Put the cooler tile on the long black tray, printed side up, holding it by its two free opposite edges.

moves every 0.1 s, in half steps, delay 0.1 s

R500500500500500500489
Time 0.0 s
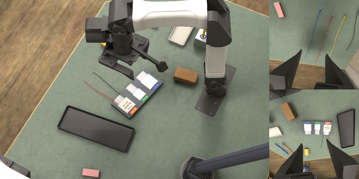C565 R498797406502600499454500411075 L418808314501600500454500411075

R495506494500502500500
R488514484500506500477
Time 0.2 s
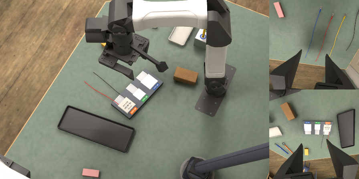C565 R497797405501600499454500411064 L418808314501600500454500411075

R481532470497510500500
R473550455497514500500
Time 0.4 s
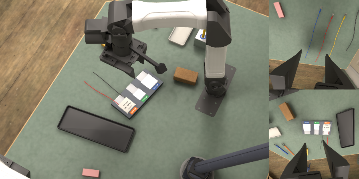C565 R496799404501600499452499412052 L418808314501600500454500411075

R466570446497516500500
R464588442497518500500
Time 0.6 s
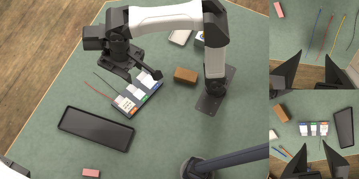C565 R493804399501600498448499415052 L418808314501600500454500411075

R468594449497518500500
R476592460497518500500
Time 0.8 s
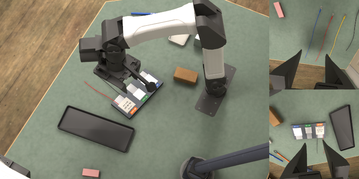C565 R490814394500600497442498418052 L418808314501600500454500411075

R486576473497516500500
R493560483497514500500
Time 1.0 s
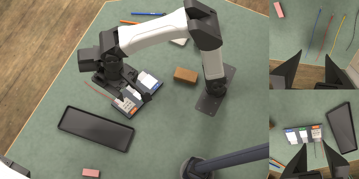C565 R488820392500600496439497421052 L418808314501600500454500411075

R497542490497510500500
R501528494
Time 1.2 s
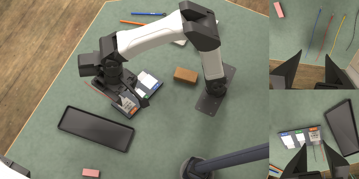C565 R488823391500600496437497423052 L418808314501600500454500411075

R500516497
R502510496
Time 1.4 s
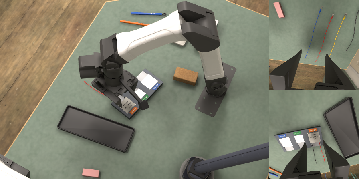C565 R488824391499600496436496423052 L418808314501600500454500411075

hold
hold
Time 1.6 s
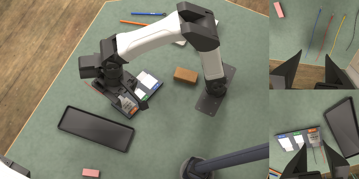C565 R488824391499600496436496423052 L418808314501600500454500411075

R502508499
R503520498498502497500
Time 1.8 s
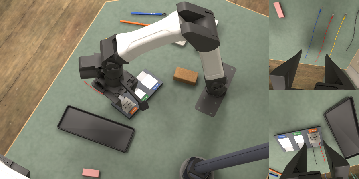C565 R488825391500600496436496423052 L418808314501600500454500411075

R504536495
R502542496
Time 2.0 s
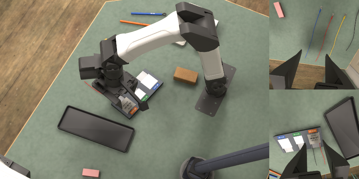C565 R488828391500600495436496424052 L418808314501600500454500411075

R502540499499502496500
R500530497
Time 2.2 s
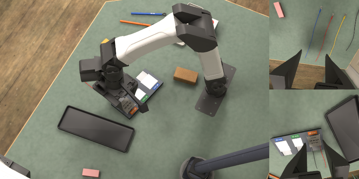C565 R488830391501600495435497424052 L418808314501600500454500411075

R502520499
R502512499
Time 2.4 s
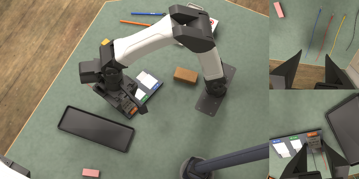C565 R488831391501600495435497424052 L418808314501600500454500411075

hold
R502512499499500498500
hold
R503512498499500498497
hold
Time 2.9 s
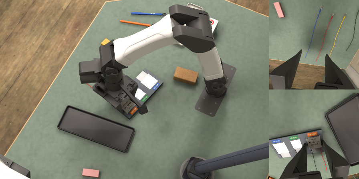C565 R488831391501600495435497424049 L418808314501600500454500411075

R503512500499500498497
hold
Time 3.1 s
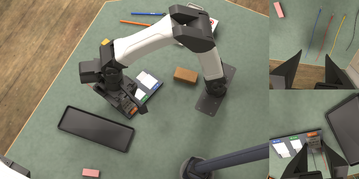C565 R488831391501600495435497424047 L418808314501600500454500411075

R503512498499500498497
hold
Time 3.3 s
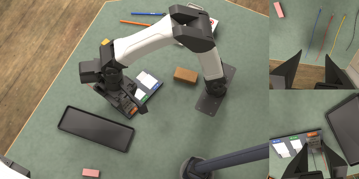C565 R488831391501600495436497424044 L418808314501600500454500411075

R503512500499500498497
hold
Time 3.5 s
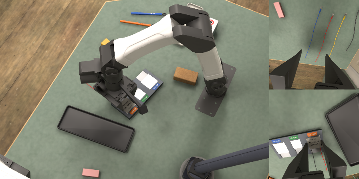C565 R488831391501600495435497424041 L418808314501600500454500411075

R503512498499500498497
hold
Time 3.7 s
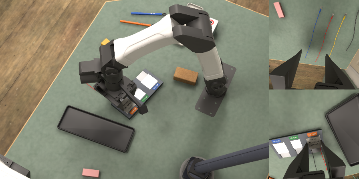C565 R488831391501600495435497424039 L418808314501600500454500411075

R502512499499502498497
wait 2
R502502499
R502488499499500498500
R500462497499498498500
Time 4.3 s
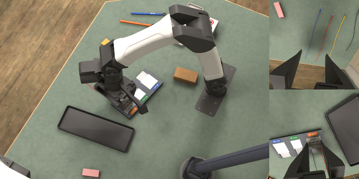C565 R488831391502600495436497424039 L418808314501600500454500411075

R497430492500494500500
R492400486500488503500
